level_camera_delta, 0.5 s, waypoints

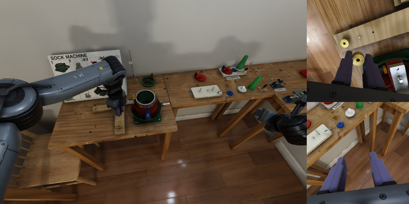R 486 486 298, 35 67 65, 88 0 -47, 45. L -182 591 380, -4 99 -11, 38 12 92, 23. Base. Camera 715, 0 80 60, 100 0 0

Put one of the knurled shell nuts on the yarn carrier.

R500500500 L532457537505462503477 B500500500
